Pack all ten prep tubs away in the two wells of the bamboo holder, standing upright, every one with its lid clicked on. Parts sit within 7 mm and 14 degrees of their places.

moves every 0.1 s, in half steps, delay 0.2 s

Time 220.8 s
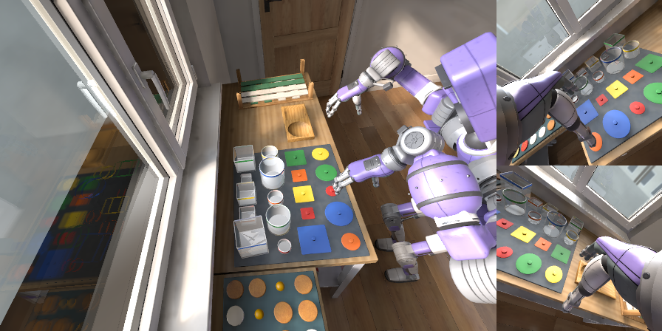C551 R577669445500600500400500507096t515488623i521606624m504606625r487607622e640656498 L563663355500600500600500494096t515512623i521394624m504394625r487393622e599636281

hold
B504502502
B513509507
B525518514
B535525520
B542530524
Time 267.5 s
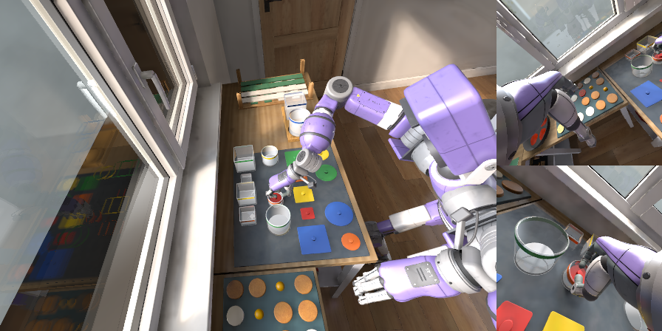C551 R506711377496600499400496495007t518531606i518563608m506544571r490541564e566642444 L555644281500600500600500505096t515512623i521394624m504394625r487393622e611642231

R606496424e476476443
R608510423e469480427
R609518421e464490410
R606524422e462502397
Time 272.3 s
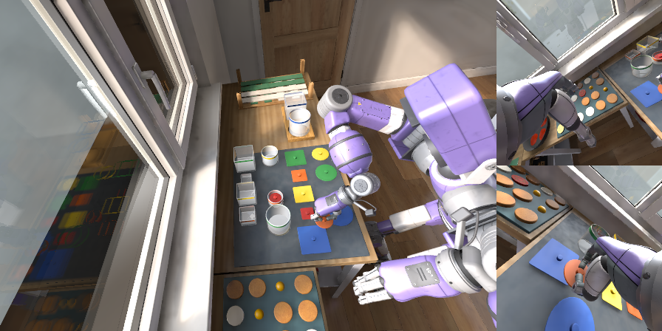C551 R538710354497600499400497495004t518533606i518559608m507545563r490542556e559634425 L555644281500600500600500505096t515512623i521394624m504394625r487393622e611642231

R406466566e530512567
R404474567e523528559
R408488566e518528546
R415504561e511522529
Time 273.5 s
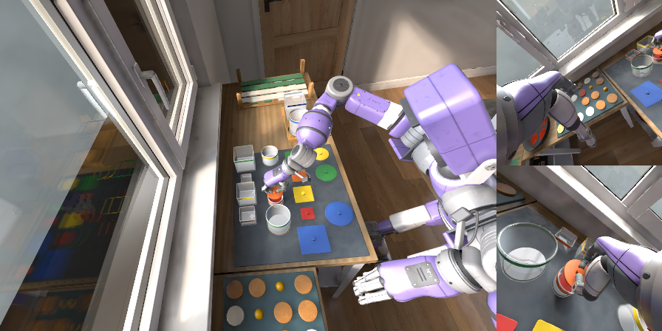C551 R499708382497600499400497495004t518533606i518559608m507545563r490543556e566643445 L555644281500600500600500505096t515512623i521394624m504394625r487393622e611642231

R500508500
R500516500500500502500
R500522500
R502522500
R502520500
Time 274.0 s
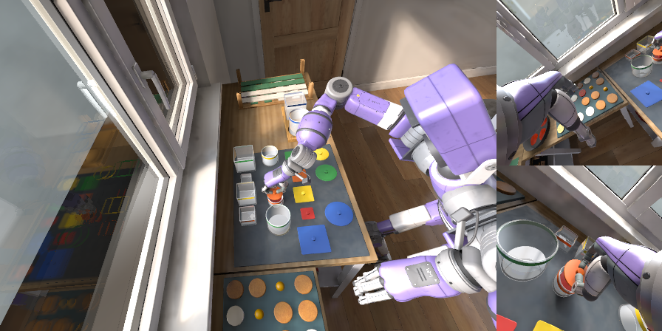C551 R499711382496600499400496495004t518533606i518559608m507545563r490543556e566645445 L555644281500600500600500505096t515512623i521394624m504394625r487393622e611642231

R500518500
R500514500
R500508500
R500506500
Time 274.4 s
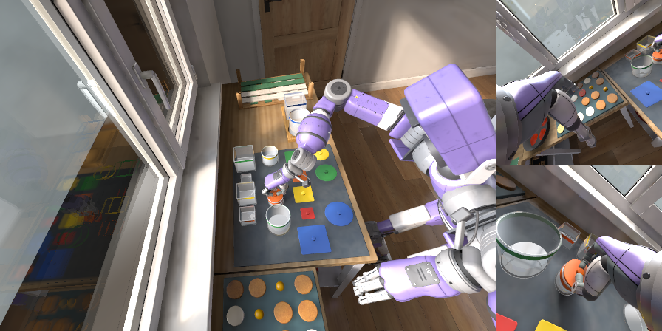C551 R500715382496600499400496495004t518533606i518559608m507545563r490543556e565647445 L555644281500600500600500505096t515512623i521394624m504394625r487393622e611642231

R500508500
R500514500
R500520500
R500528500
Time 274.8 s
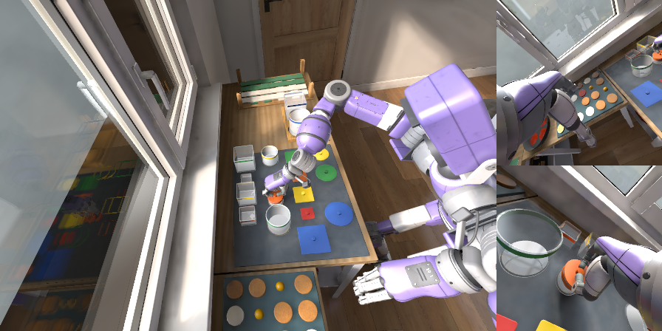C551 R500716382495600499400495495004t517533606i518560608m507545563r490543556e565647445 L555644281500600500600500505096t515512623i521394624m504394625r487393622e611642231

R500534500
R500538500
R500538500
R500538502501500496500
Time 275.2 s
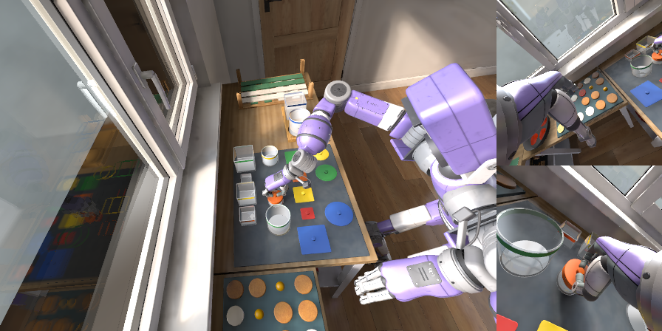C551 R500716381494600499400494495004t517534604i518561607m507545563r490543556e565648445 L556644281500600500600500505096t515512623i521394624m504394625r487393622e611642231

hold
hold
R500526500t500502500i500496500
R500514500t501500500i500499500e499494496
R500504500t500499500i500501500
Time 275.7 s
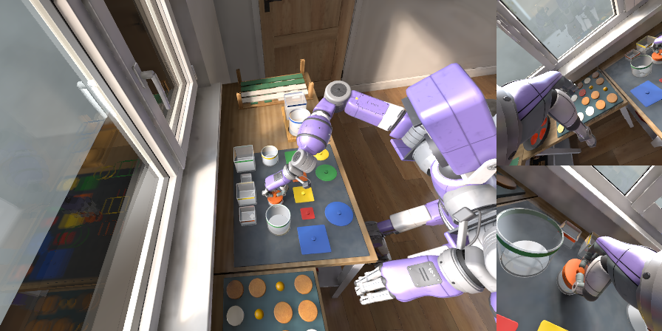C551 R500716381495600499400495495004t517534604i518561607m507545563r490543556e565648445 L555644281500600500600500505096t515512623i521394624m504394625r487393622e611642231

R500496500t500498500
R498492500
R498490502502500500500
hold
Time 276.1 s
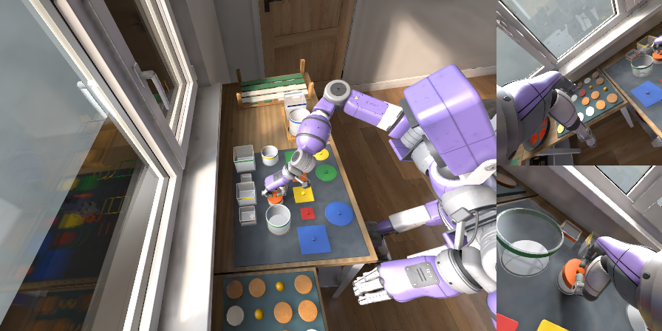C551 R499716381496600499400496495006t517532604i518562607m507545563r490543556e565646445 L555644280500600500600500505096t515512623i521394624m504394625r487393622e611642231

R500498500i500501500m500499503r500499502
Rt500499501i500501501m500500506r500499505
Rm500499507r500499506
Rt500501502i500499501m500500508r500498508
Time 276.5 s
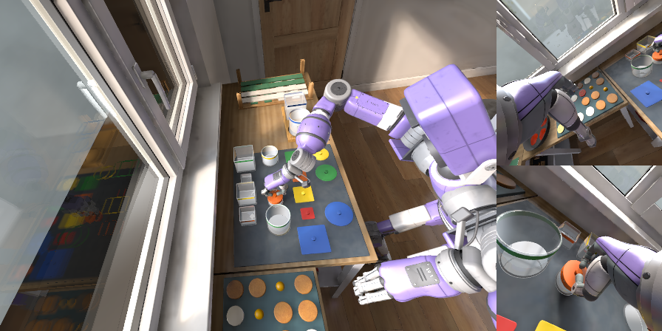C551 R499715382496600500400496495006t517532604i518562607m507544565r490542557e565646445 L555644281500600500600500505096t515512623i521394624m504394625r487393622e611642231

Rt500504501i500496500
Ri500495500
Rt500504500i500495500
Rt500499499i500499499
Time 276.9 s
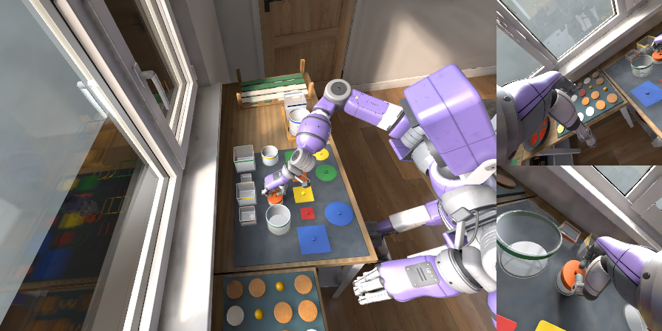C551 R499715382496600500400496495003t517533607i518560608m507544574r490540566e565646445 L555644281500600500600500505096t515512623i521394624m504394625r487393622e611642231

Rt501502498i501497498m500500499r500501499
Rm500500497r500500497
R500498500t501504499
R500496500i500497499m500500497r500500497
R500488500i500496499m500500497
R500480500t500504498m500500497r500501498
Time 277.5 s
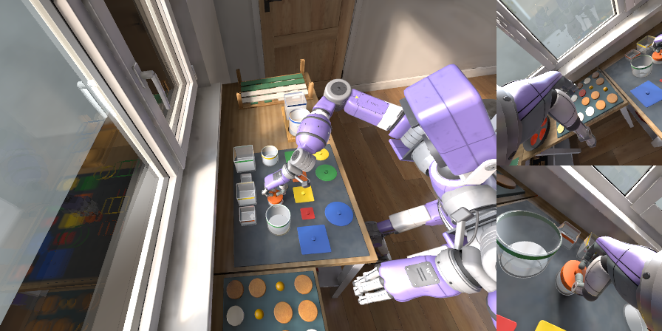C551 R499714382496600500400496495003t518534606i519559608m507544571r490540563e565646445 L555644281500600500600500505096t515512623i521394624m504394625r487393622e611642231

R500474500t500505497i501495497m500500497r500501497
R500476500t500506497i501494497m500500497
R500482500
R500488500t500507497m500500497r500501498
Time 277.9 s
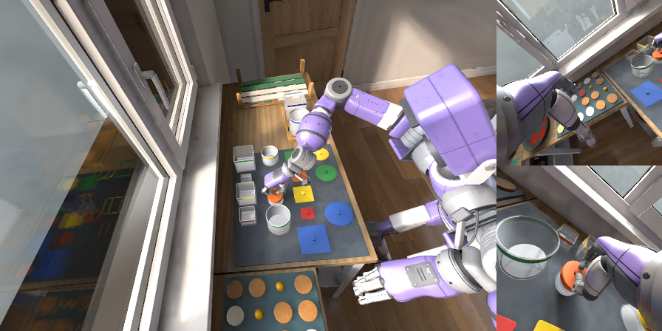C551 R499711382496600500400496495003t518534606i518559608m507544568r490541560e566644445 L555644281500600500600500505096t515512623i521394624m504394625r487393622e611642231

hold
R500496500
Rt501507497i501493497m500501498r500501498
hold
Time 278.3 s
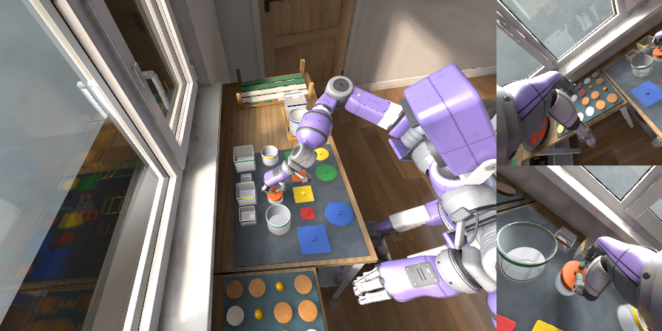C551 R499708382496600500400496495003t517534606i518559608m507544564r490542558e566643445 L555644281500600500600500505096t515512623i521394624m504394625r487393622e611642231

hold
R500500502
R499498506
R499494516
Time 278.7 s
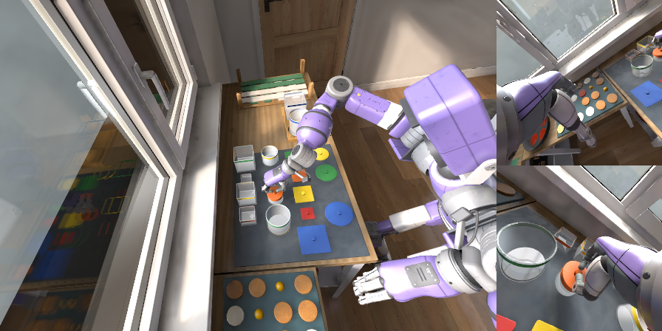C551 R499708382496600500400496495003t517534607i518559608m507545562r490543556e566643445 L555644281500600500600500505096t515512623i521394624m504394625r487393622e611642231

R499490526
R498484542
R497478558
R496474573
